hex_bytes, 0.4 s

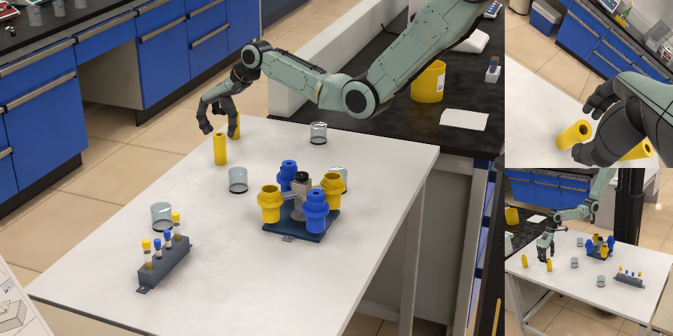R -121 816 1813, 1 100 0, -88 1 48, 54, tips 19 20 149, 31 93 150, 8 93 150, -13 48 80. Base. Camera 1755, -1 46 89, 100 3 0

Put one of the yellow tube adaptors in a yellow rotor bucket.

808807887800800800CBA7FA8A07FA8017448018007527FB800800800800800800
